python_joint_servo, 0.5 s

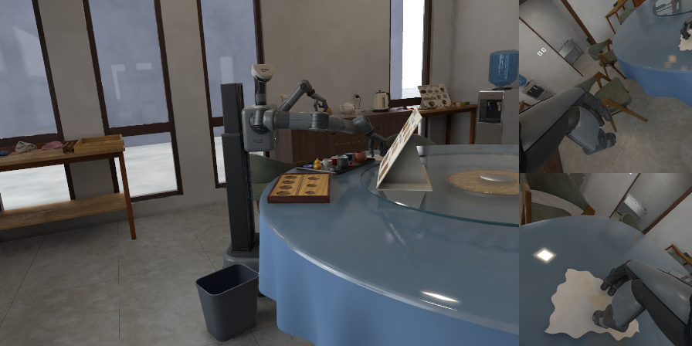R joints 83 30 -83 77 60 -52 53, 693 62 781, 0 0 -100, 92 40 0, 39, tips 17 19 123, 26 75 124, 6 75 125, -13 40 67. L joints -17 68 60 117 80 -100 10, 375 555 999, -1 0 -100, -99 -11 1, 22, tips 17 -28 123, 25 -66 125, 6 -66 124, -13 -40 67. Torso joints 480. Base. Camera 411 -2116 1212, -18 96 -23, 98 17 -7
right.servo_j([1.444, 0.520, -1.456, 1.347, 1.051, -0.906, 0.927])
right.gripper.move(0.039)
right.move_thumb(0.017, 0.019, 0.123)
right.move_index(0.026, 0.075, 0.124)
right.move_middle(0.006, 0.075, 0.125)
right.move_ring(-0.013, 0.040, 0.067)
left.servo_j([-0.305, 1.191, 1.047, 2.051, 1.404, -1.744, 0.173])
left.gripper.move(0.022)
left.move_thumb(0.017, -0.028, 0.123)
left.move_index(0.025, -0.066, 0.125)
left.move_middle(0.006, -0.066, 0.124)
left.move_ring(-0.013, -0.040, 0.067)
torso.move(0.480)
base.move(0.000, 0.000, 0.000)

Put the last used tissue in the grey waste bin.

right.servo_j([1.430, 0.507, -1.462, 1.332, 1.037, -0.894, 0.931])
right.gripper.move(0.030)
right.move_thumb(0.017, 0.024, 0.123)
right.move_index(0.026, 0.071, 0.124)
right.move_middle(0.006, 0.069, 0.124)
left.servo_j([-0.305, 1.193, 1.043, 2.049, 1.403, -1.742, 0.173])
left.move_middle(0.006, -0.067, 0.124)
